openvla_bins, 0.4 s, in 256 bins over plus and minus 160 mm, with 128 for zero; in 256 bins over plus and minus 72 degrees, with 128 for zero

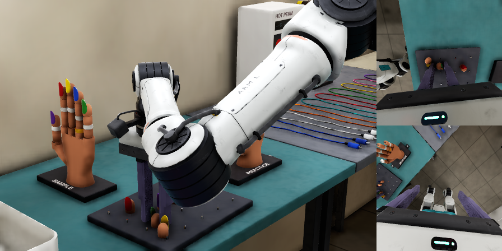R 441 -182 1166, 0 95 33, 100 3 -8, 128. L -59 168 1111, 0 95 32, -83 -18 53, 30. Camera 553, 0 -95 -32

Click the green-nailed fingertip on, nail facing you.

128 128 128 128 128 128 255 128 129 128 128 128 128 1
